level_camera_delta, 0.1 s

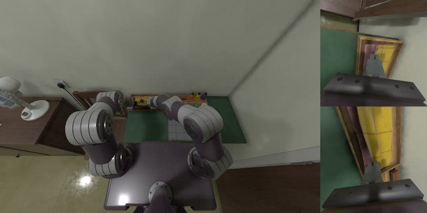R -49 797 516, 1 89 46, 1 -46 89, 2. L -226 797 516, 0 89 46, 0 -46 89, 2. Base. Head 0 58. Camera 847, 0 85 53, 100 0 0

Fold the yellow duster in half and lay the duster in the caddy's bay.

R500504497500500500501 L500504498500500500501 B500500500
